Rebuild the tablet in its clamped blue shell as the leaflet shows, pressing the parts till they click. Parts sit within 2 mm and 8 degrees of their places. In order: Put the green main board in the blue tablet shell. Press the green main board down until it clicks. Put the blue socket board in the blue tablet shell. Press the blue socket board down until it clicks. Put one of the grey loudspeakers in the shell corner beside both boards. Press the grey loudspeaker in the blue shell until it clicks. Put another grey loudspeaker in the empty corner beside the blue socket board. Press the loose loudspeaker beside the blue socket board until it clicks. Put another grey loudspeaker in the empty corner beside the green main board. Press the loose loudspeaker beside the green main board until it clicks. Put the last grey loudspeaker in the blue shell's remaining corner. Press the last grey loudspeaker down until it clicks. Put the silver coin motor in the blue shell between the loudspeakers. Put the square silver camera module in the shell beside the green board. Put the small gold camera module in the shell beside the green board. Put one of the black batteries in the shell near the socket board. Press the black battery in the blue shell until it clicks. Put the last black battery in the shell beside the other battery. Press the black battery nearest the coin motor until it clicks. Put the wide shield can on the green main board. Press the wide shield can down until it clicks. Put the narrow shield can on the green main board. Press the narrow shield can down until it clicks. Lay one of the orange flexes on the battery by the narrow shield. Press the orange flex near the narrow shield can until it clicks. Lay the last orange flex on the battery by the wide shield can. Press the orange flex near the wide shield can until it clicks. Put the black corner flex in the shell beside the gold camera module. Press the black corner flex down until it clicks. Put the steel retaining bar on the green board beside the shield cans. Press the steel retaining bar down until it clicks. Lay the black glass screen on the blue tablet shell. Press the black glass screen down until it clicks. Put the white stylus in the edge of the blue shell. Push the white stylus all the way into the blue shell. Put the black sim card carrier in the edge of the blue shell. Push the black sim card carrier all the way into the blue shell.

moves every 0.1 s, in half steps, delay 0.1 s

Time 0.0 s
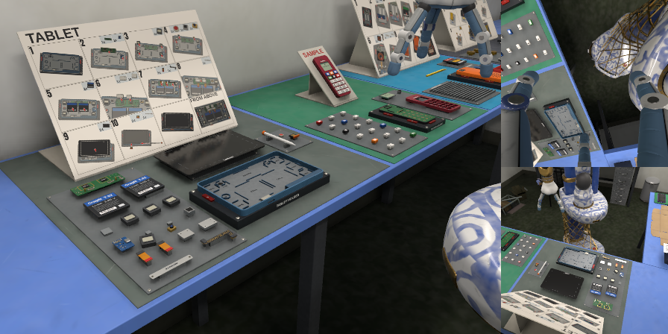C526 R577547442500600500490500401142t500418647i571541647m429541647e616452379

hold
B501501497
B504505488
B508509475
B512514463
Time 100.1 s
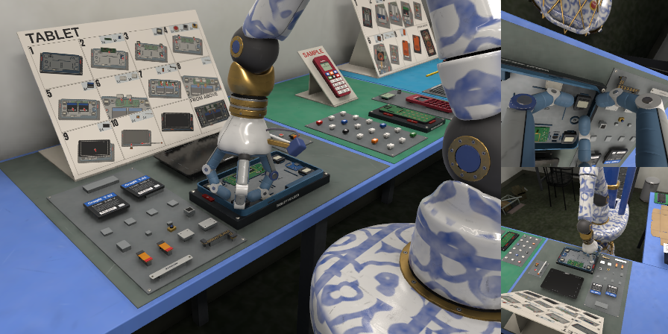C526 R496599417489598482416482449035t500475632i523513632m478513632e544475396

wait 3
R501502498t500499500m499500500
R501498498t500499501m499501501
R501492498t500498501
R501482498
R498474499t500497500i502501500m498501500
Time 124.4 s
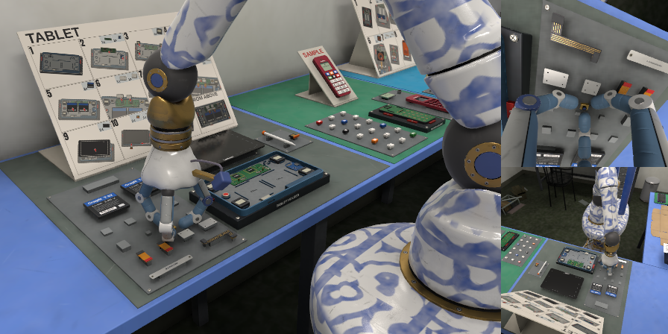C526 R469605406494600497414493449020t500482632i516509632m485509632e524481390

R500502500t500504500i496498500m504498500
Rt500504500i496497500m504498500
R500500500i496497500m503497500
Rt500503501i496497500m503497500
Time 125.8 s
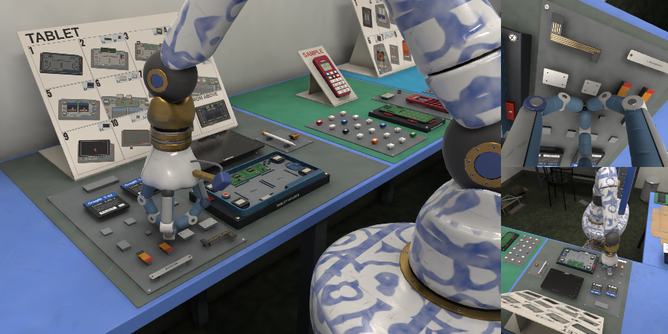C526 R469605406494600497414493449008t500489632i511506633m489507632e524481390

R500480500
R502460501
R504446505
R515450519502502501500
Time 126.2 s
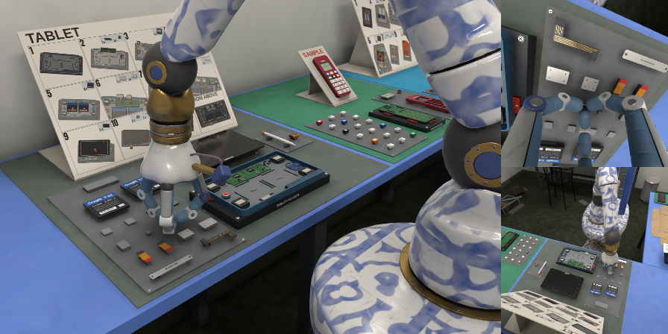C526 R470599406494600497414493449008t500489632i511506633m489507633e529478388

R529464540504504500500
R550482564507504499500
R565494586510506498500
R576500601512508499500
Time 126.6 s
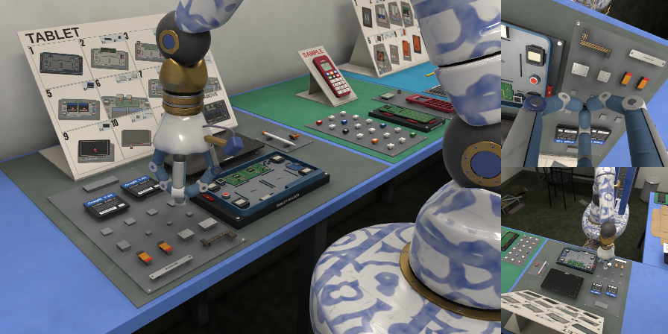C526 R477593416494600501413495451008t500489632i511506633m489507633e536475388

R582500606514508498500
R584500607514508498500
R582500606514508498500
R573500597513506500500
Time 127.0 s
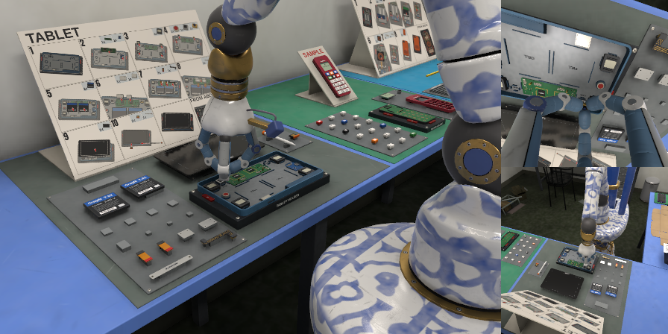C526 R494593437494599510410499456008t500489632i511506633m489507633e542474392

R565500584512506499500t500502499i494499497m505497496
R553500566510506498500
R538502552507504499500
R523508530504502500500
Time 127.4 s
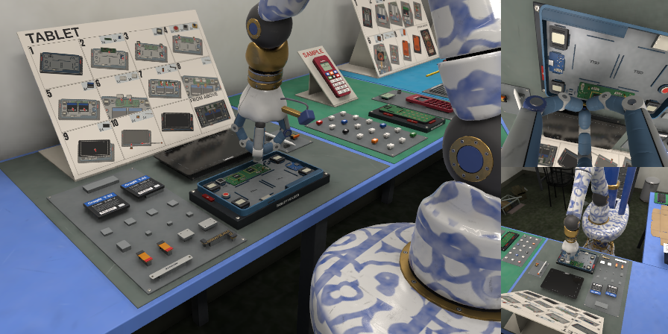C526 R507593454495598517409502460008t500489632i510506633m489506633e545475396

R509514514
R503510504
hold
hold
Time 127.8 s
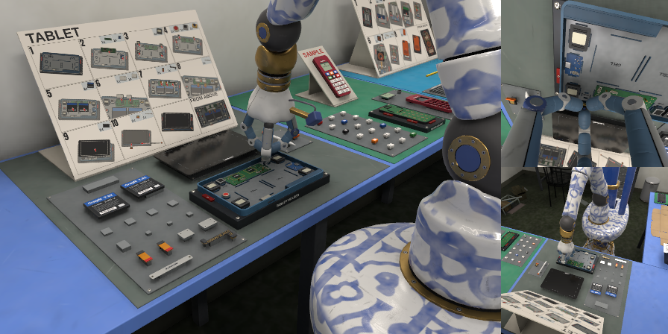C526 R509595457495598519408503460008t500489632i510506633m489506633e545475398

hold
R499508497
R500518496502502501500
R502520496
R501514498t500502500i496499498m505498497
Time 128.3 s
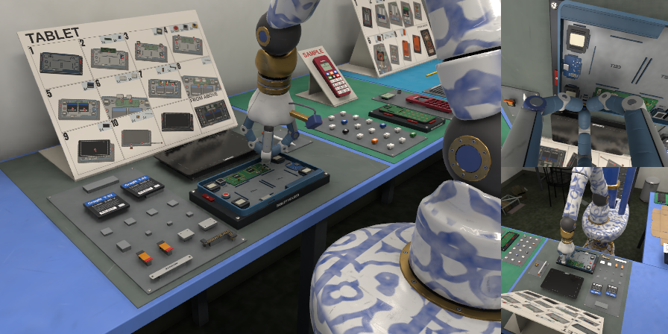C526 R509597456495598519408503460008t500489632i510506633m489506633e544476398

Rt500501500i499500499m502499499
Rt500499500i501500500m499500500
Rt500498499i501501500m499501500
R500500500t500497499i502501500m498501500
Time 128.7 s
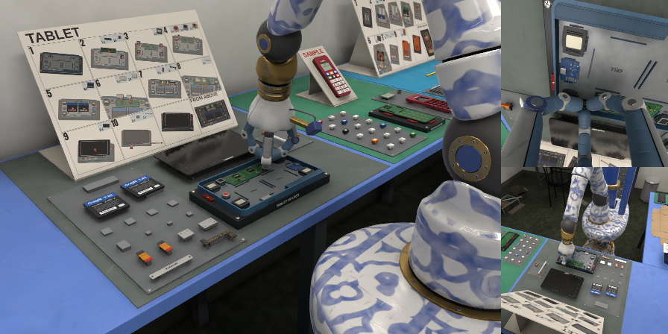C526 R509599456495598520408503461008t500488632i510506633m489506633e543476399

Rt500496500i504503500m496502500
Rt500496501
Rm498501500
hold
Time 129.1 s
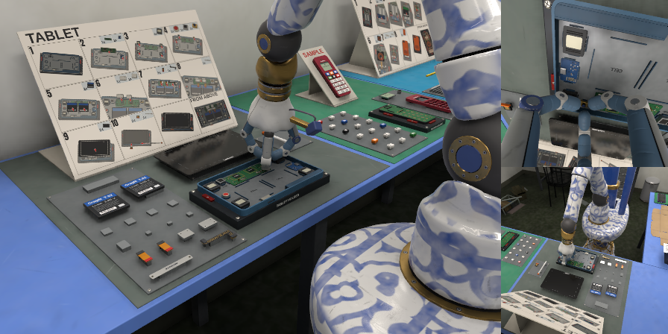C526 R509599456495598520408503461015t500485632i513508633m486508633e543476399

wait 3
R500498500
R500488500
R500476500e502492483
R500472500
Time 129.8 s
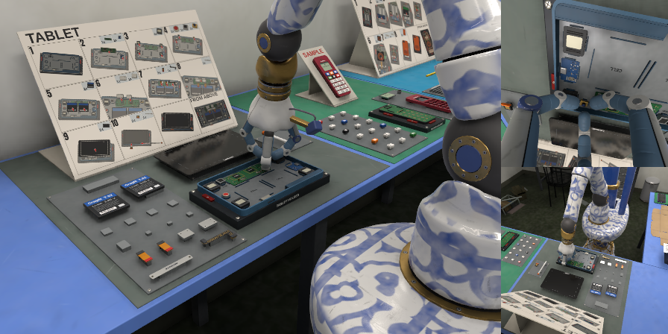C526 R509598456495598519408503461018t500483633i514509633m485508633e544476399

R500476500
R500486500
hold
R500500500
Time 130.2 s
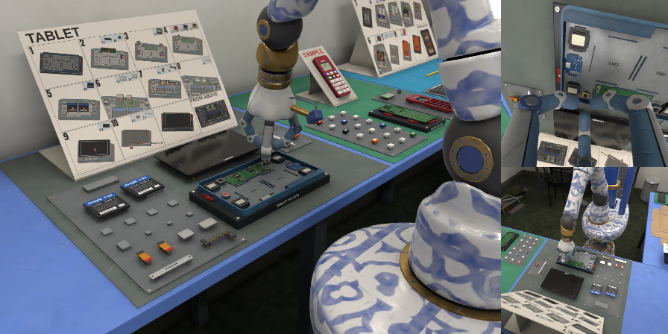C526 R509593456495598520408503461018t500483633i514509633m485508633e545474395

hold
R498500499t500498500i502501500m498501500
R487500495499498497500t500492500i507504500m493504500
R472500490497494496500t500487501i512506500m488507500
R445498480495490497500t500485504i515508505m485509505
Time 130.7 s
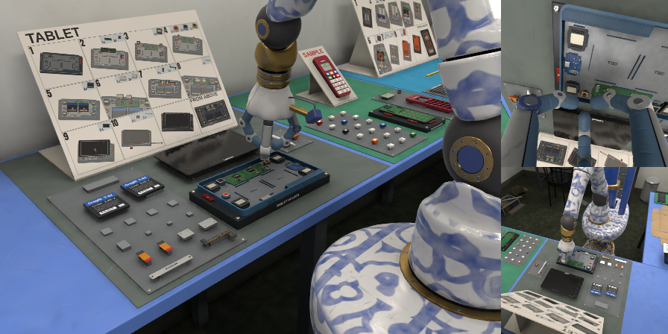C526 R507593455496598519408504460026t500479633i518511633m482510633e543475396

R419496473493484496500t500485508i516509511m484510511
R396496466491480495500t500483512i514508512m486508512
R381496460489478494500t500487510i511507509m489506509
R374496456489476494500
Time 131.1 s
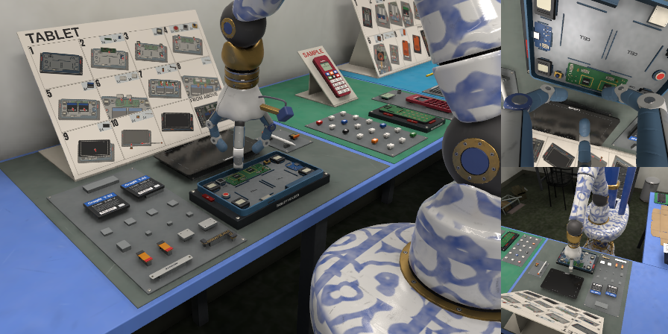C526 R489593450497599513414504449067t500459643i536521644m464521644e534479398

R371496457488476496500
R381496460488478498500
R392498464489480499500t500499499
R412498470492484498500t500499500
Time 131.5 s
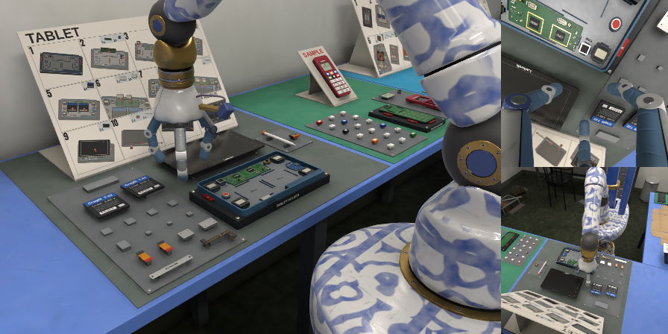C526 R464592441500600504424503435077t500454647i540524646m459523646e522488401

R431498477494488499500
R454498485495492502500
R472500490497494501500
R487500495
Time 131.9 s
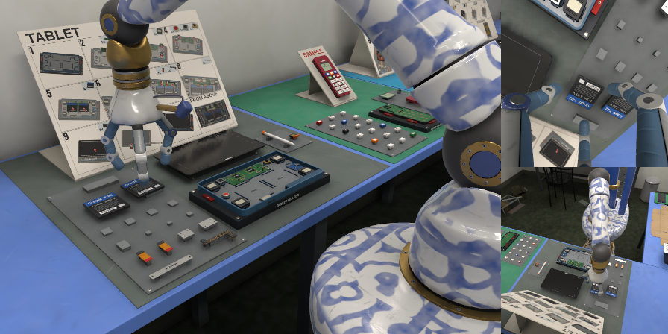C526 R451592437500600500429500429078t500453647i540524646m459523647e515494402

hold
R500498500
hold
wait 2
R501514503
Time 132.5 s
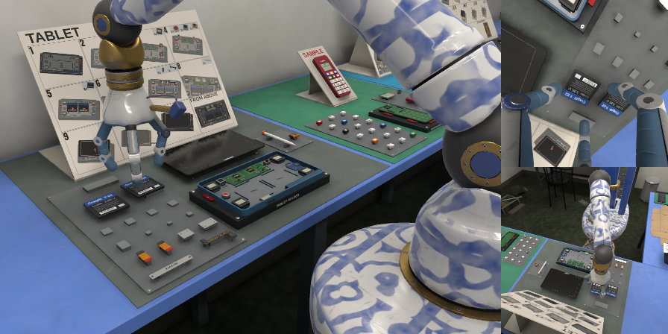C526 R449592436501600500430501429078t500453647i540524646m459523647e515495402

R501528503502498501500
R502534501
R500532500
R500528500
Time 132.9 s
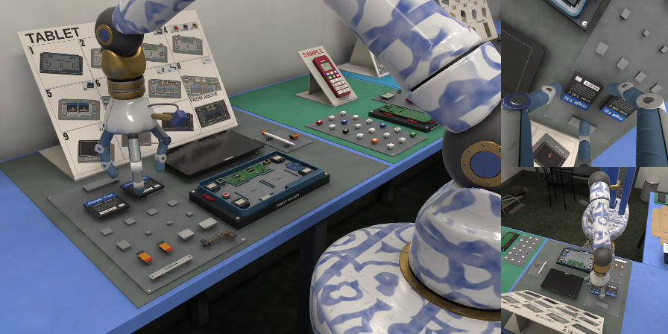C526 R450597436500600501431501428078t500453647i540524646m459523647e514497403

R500522500
hold
hold
hold
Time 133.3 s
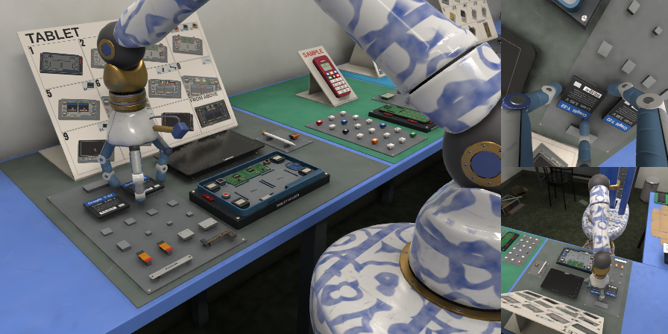C526 R450601436500600501431501428078t500453647i540524646m459523647e513498404

Rt500505498i496497498m504498498
hold
Rt500505497i496497497m504498497
Rt500505494i495497494m505497494
Rt500503500i495497500m505497500
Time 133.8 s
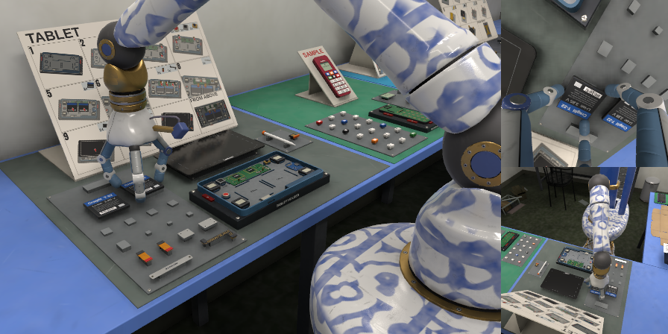C526 R450601436500600501431501428069t500458644i537521644m463521644e513498404

Rt500505501i493496500m507496500
hold
hold
hold
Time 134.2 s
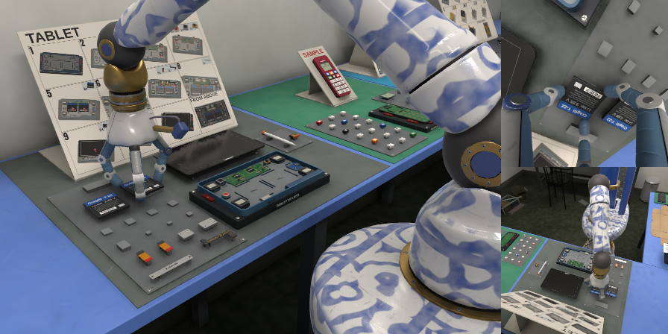C526 R450601436500600501431501428066t500459645i536520644m464520644e513498404

hold
R500492500i493497499
R502482501
R504468500
R509460500
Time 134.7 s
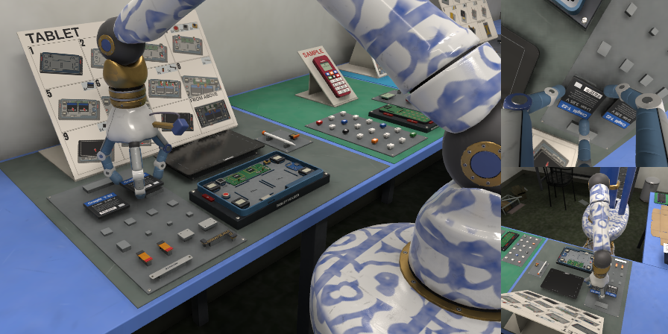C526 R450597437500600501430501428063t500460645i534520644m466519644e514496403

R529468501
R553484503497500501500t500501499i498499499m502499499
R580494506495500502500t500497498i504502498m496502498
R604498509495502502500t500498498i505503500m495503500
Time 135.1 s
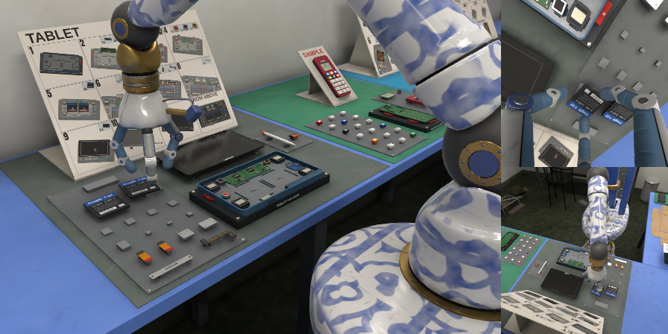C526 R460593437499600499430499428055t500463644i529517643m470517643e522489402

R620500509495504502500t500500499i501500499m500500499
R625500507495504502500t500500499i501500498m499501498
R626500510495502502500t500501499i500500499m501500500
R606498508493502501500t500503498i497498499m503498499
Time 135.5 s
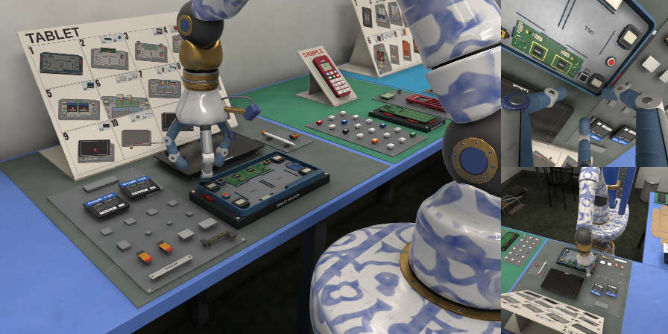C526 R486593438496600496429495430059t500462642i532518641m468519641e538479401

R558498506t500500499i501500500m500500499
R517500502t500503499i496498499m504498498
Rt500503499i496498498m504498498
Rt500499499i502501499m498501499
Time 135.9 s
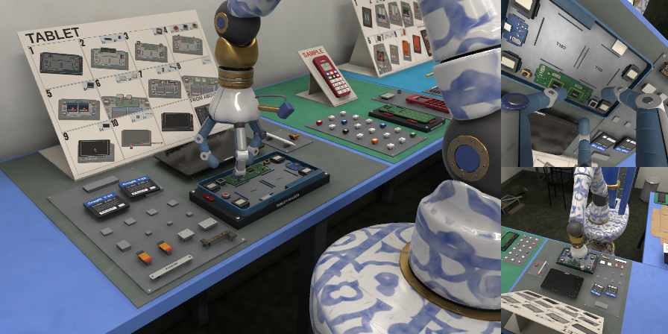C526 R493593439496600494428493431053t500465641i529517640m471517640e542478401

R500498500500502500500t500500499i500500499m500500499
R496494500500506500500t500497500i504502500m496502500
R489492499500512500500t500494504i506503504m494503504
R474494498499528497500t500491506i509505507m491505507
